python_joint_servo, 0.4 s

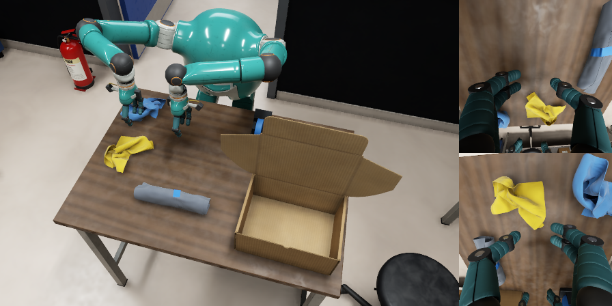R joints 138 75 -85 100 -70 95 55, 517 -205 161, 8 -1 -100, -100 0 -8, 48, tips 0 -33 145, 12 32 146, -12 32 147. L joints 147 41 -91 82 -65 89 70, 519 -15 158, 8 0 -100, 100 -1 8, 47, tips 0 33 145, 12 -31 147, -12 -32 147. Torso joints 351. Base. Camera 1328 367 1184, -58 -14 -80, -25 97 1
right.servo_j([2.413, 1.305, -1.483, 1.748, -1.221, 1.658, 0.967])
right.gripper.move(0.048)
right.move_thumb(0.000, -0.033, 0.145)
right.move_index(0.012, 0.032, 0.146)
right.move_middle(-0.012, 0.032, 0.147)
left.servo_j([2.557, 0.710, -1.582, 1.424, -1.128, 1.545, 1.215])
left.gripper.move(0.047)
left.move_thumb(0.000, 0.033, 0.145)
left.move_index(0.012, -0.031, 0.147)
left.move_middle(-0.012, -0.032, 0.147)
torso.move(0.351)
base.move(0.000, 0.000, 0.000)

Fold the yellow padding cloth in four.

right.servo_j([2.413, 1.304, -1.483, 1.747, -1.221, 1.657, 0.967])
left.move_thumb(0.000, 0.033, 0.146)
left.move_middle(-0.012, -0.031, 0.147)
base.move(0.004, -0.054, -0.002)
